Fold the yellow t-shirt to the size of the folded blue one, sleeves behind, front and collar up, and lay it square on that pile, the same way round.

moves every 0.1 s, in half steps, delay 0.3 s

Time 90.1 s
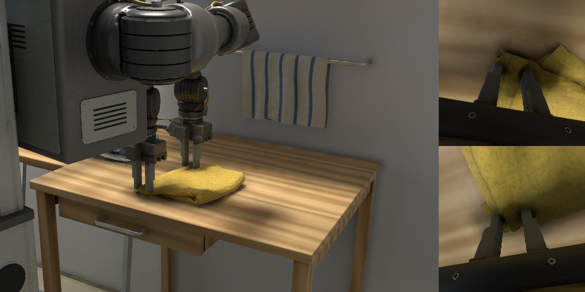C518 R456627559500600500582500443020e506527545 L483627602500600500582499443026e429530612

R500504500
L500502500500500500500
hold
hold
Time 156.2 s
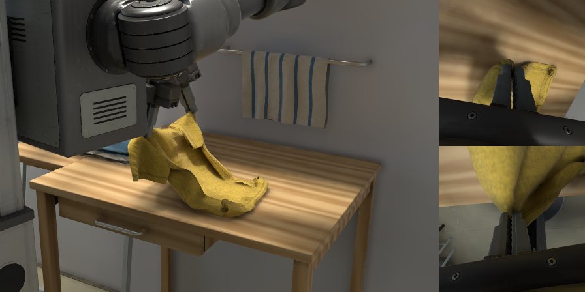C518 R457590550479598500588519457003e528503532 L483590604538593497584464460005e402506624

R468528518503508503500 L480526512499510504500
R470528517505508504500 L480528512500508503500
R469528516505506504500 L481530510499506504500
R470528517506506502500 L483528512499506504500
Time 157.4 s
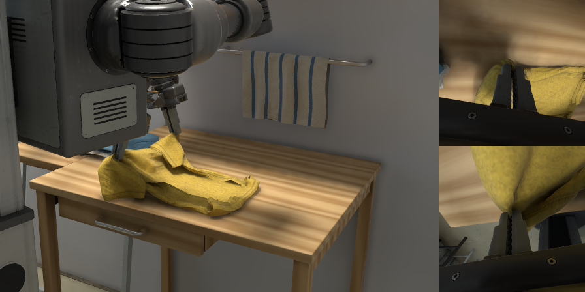C518 R440607561476596511580526447003e513519542 L472607611528596491580472447004e397514627

hold
hold
hold
hold
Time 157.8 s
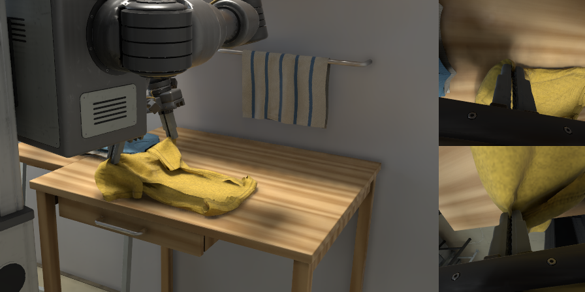C518 R437610562475596513579528445003e511523543 L470610612527596490579472445004e396516627

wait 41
R500506500 L500506500500500503500
R500514500500502497500 L500514500502500504500
R501518498 L501518498502500507500
R501518498501500498500 L501518498502500507500
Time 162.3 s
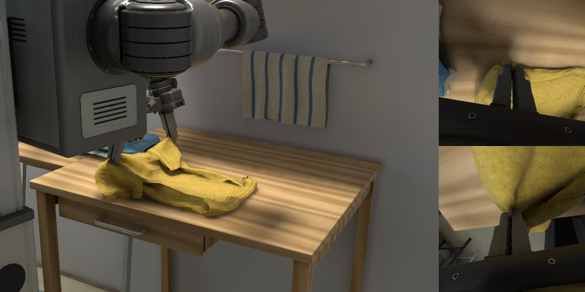C518 R437610562475596513579528446003e511523543 L470610612527596490579472445004e396516627

R503520497501500498500 L503518497502500507500
R504520495 L504518498505502507500
R507518495500502497500 L508518496504502508500
R509516492499502494500 L511518493504500508500
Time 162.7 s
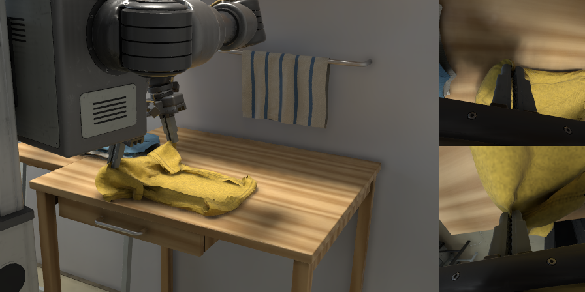C518 R437613562476596513579527445003e510525544 L470613612523597491580476445004e400518626

R514516489499500494500 L514516489502500510500
R519516487498500496500 L519516487502500510500
R521514486498500496500 L521514486504500511500
R523514485497500495500e504500498 L523514485504500511500
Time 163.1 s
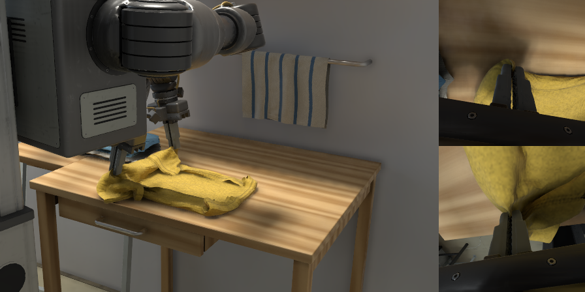C518 R439617561479597513579525445003e509528544 L472617611518598493581482444004e406519624

R523512485e505498497 L523512485504500508500
R520510485498502496500 L519510487504500508500
R519510487 L519508487505500507500
R519510487500500497500 L519508487505500507500
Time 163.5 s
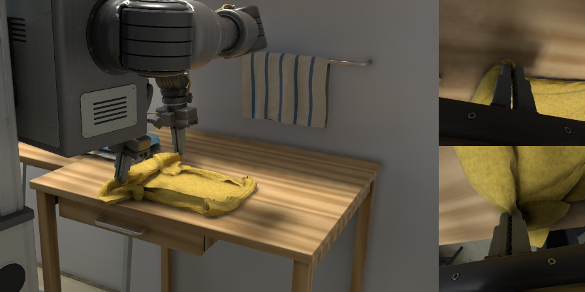C518 R443621558482598512580521445003e511529543 L476621608510599495582489444004e416521620

R517508488498500499500 L517508488502500507500
R516506490497500497500 L517508488502500507500
R514506489 L516506490503500505500
R513504490 L515504491502502504500
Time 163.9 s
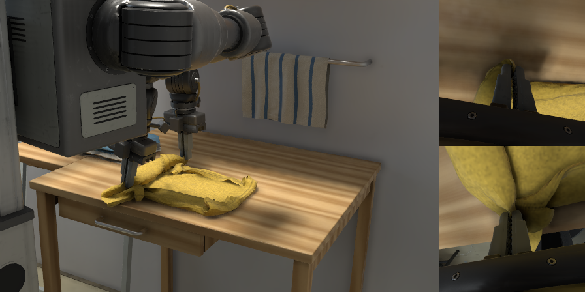C518 R447623555484598511581519444003e513529542 L480623606505600498582495443004e425522615

R508502494
L504500498502500501500
L500500500
hold
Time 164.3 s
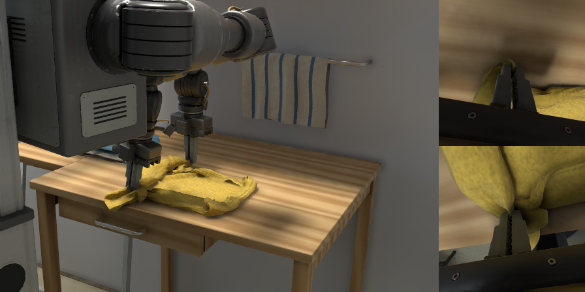C518 R450624553485598510581518444003e515530541 L483624604500600500582499443005e431523611

hold
hold
R500500500500500500510
R500498500500500500515
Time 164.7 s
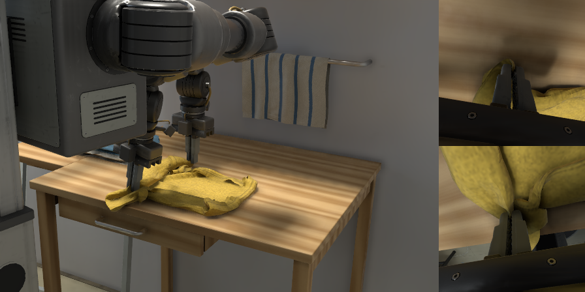C518 R450624553485598510581518444003e516530541 L484624603500600500582500443005e432523610

hold
R501498498500500500524
R500498500
R502494501501500498506
R506478499500496497500
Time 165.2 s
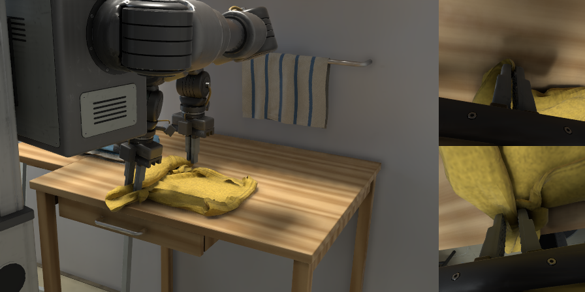C518 R450624553485598510581518444025e516530541 L484624603500600500582500443005e432523610

R508460496498490496505
R511450496498488496500
R514452496499488494504
R518468497499486494500
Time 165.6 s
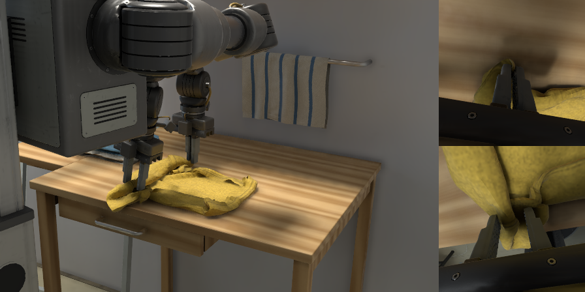C518 R451621553486599510582517446038e516528541 L484624603500600500582500443004e432523610

R521488499500482497505
R527496501498480499500
R533496501500476497507
R536496501500474497500
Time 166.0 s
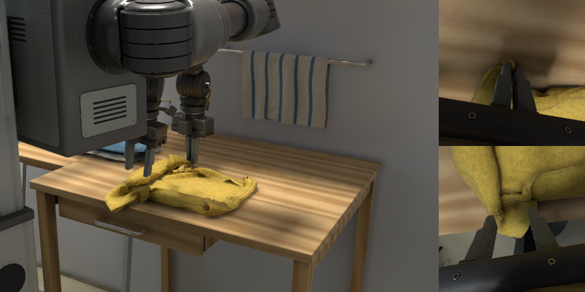C518 R454612552489599508588513454047e516519541 L484624603500600500582500443004e432523610

R538496500501470496508
R543496501501468496500e527480483
R546496501499466494508
R547496502499464494500
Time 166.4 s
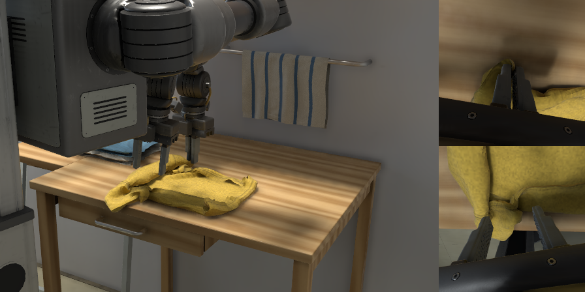C518 R461612552489599506595512471061e522517538 L484624603500600500582500443004e432523610

R548498501500464497508
R550500502500464497500
R550500502499462494508
R550502502499460494500
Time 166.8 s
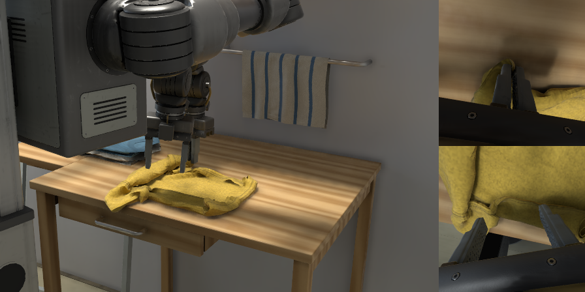C518 R471611553492600503600508496077e527513534 L484624603500600500582500443004e432523610

R550502502501462496508
R550504502501464496500
R548506501501466496506
R544506503499466494500
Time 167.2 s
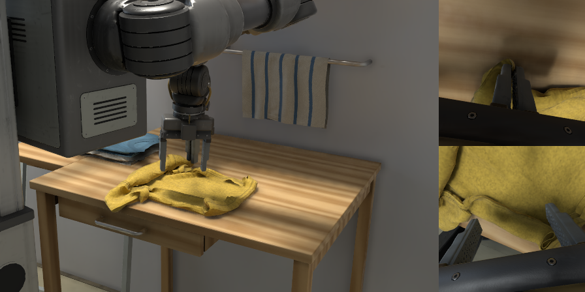C518 R482611553494600501597505524093e532511530 L484624603500600500582500443004e432523610

R542506503499468494506e512490489
R537506502501472496500e508488491
R533506501500476497504e510494490
R530506501500478497500e509498492
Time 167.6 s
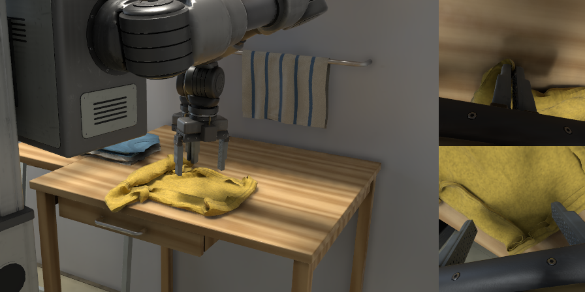C518 R492612554497600500588502548106e537510527 L484624603500600500582500443004e432523610

R526506500500482497500
R516502500501490498500
hold
hold
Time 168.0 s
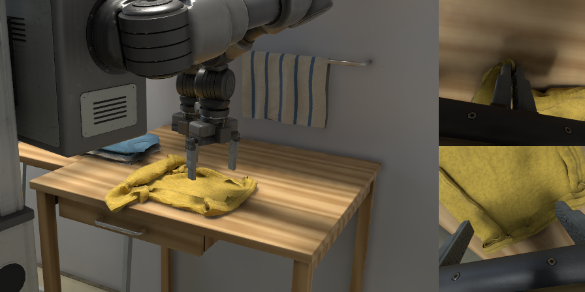C518 R499614554500600500578500562110e539509525 L484624603500600500582500443004e432523610

hold
R499508502500494500500
R499516502500488500500
R500522503500484500500
R502526504500482500500
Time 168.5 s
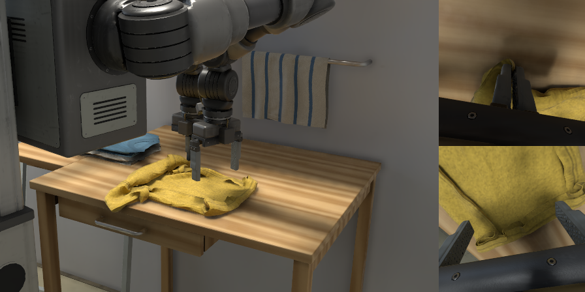C518 R500614554500600500576500565110e539508524 L484624603500600500582500443004e432523610

R501528506500480500500
R499530504500478500500
R500530503500478500500
R500528503500478500500
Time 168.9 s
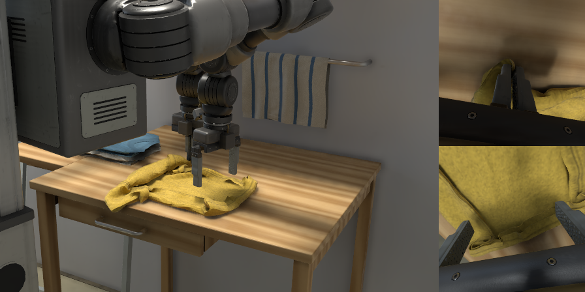C518 R500618555500600500569500572110e539512525 L484624603500600500582500443004e432523610

R500524503500482500500
R503518503500486500500
R512510494e514516489
R521504486e526516477
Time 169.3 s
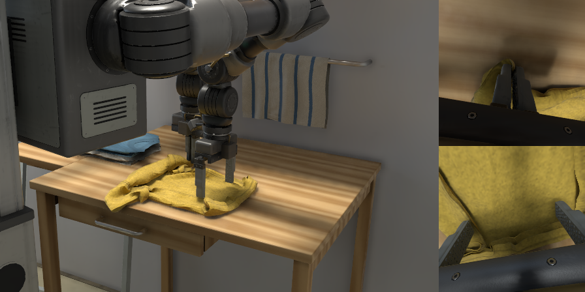C518 R500625555500600500556500583110e538516527 L484624603500600500582500443004e432523610

R528500481e530510473
R530498483
R528498481
R525500482500502500500
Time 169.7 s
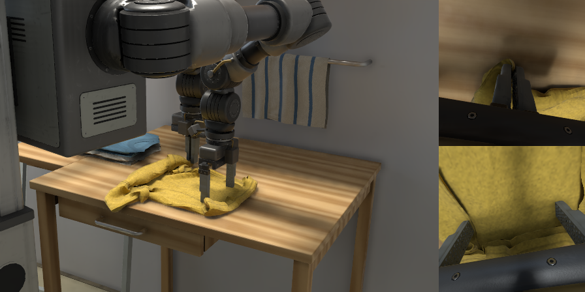C518 R502627554500600500551500586110e540519525 L484624603500600500582500443004e432523610

R527500483
R530500483
R529500480
R528500481e521504474
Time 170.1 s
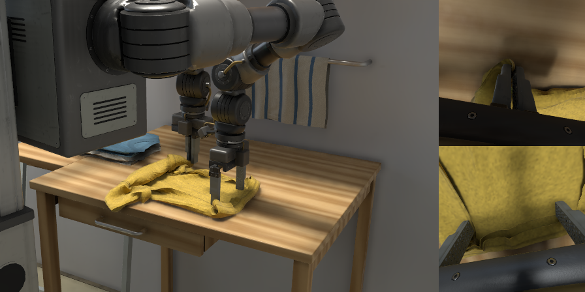C518 R508627550500600500552500586110e545520520 L484624603500600500582500443004e432523610

R528500481e528514466
R527500483500502500500e528514466
R528500481
R528500481
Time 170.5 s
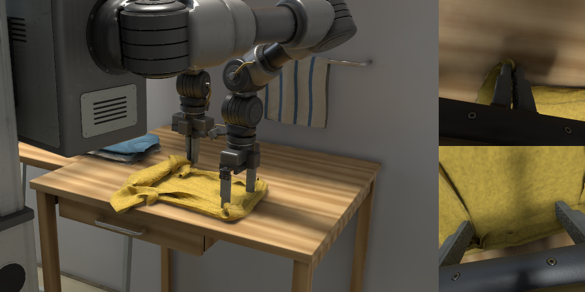C518 R514627547500600500552500585110e550519514 L484624603500600500582500443005e432523610

R528500481
R527500483
R528500481
R528500481
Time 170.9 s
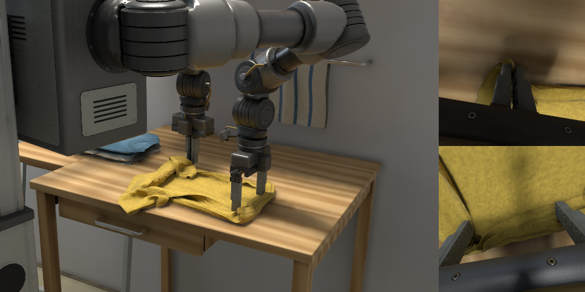C518 R520627543500600500553500585110e555521508 L484624603500600500582500443004e432523610

R528500481500502500500
R528500481
R528500481e517508470
R527500483e518514465
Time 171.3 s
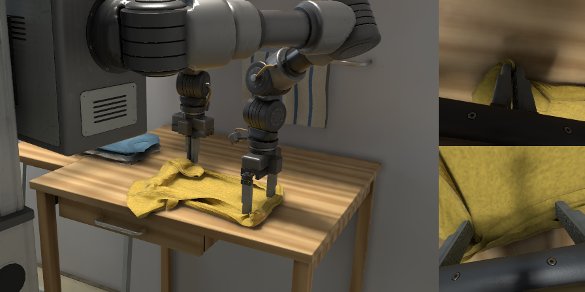C518 R526627539500600500553500585110e558521502 L484624603500600500582500443004e432523610

R528500481e518512468
R527500483
R518498491
hold
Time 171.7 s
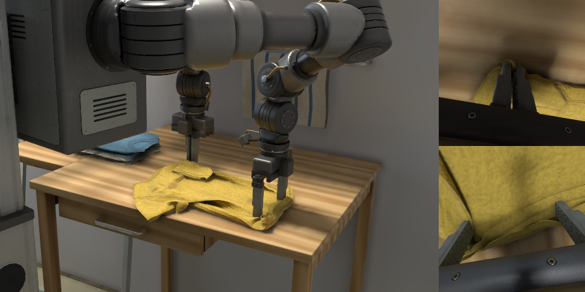C518 R532627535499600500553500585110e561522495 L484624603500600500582500443004e432523610

R500500500
hold
hold
hold
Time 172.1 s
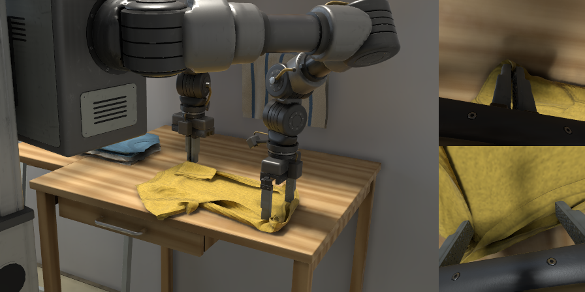C518 R535627533499600500554500584110e563522491 L484624603500600500582500443004e432523610

hold
hold
hold
hold
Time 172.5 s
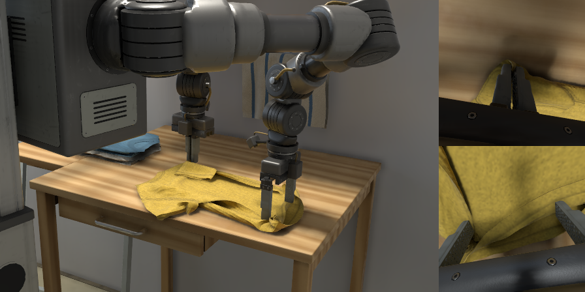C518 R535627533499600500554500584110e563522492 L484624603500600500582500443004e432523610

R511500493
R521500486
R527500483
R525500482
R525500482
R525500482
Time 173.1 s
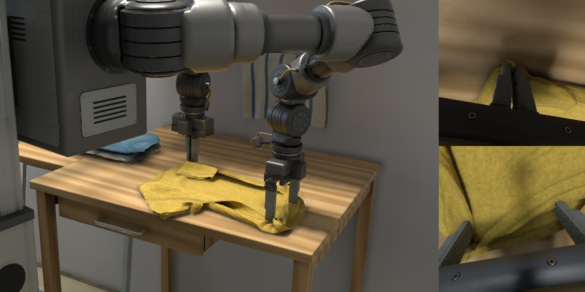C518 R538627531499600500554500584110e564522489 L484624603500600500582500443005e432523610

R525500485
R525500485
R525500482
R525500482
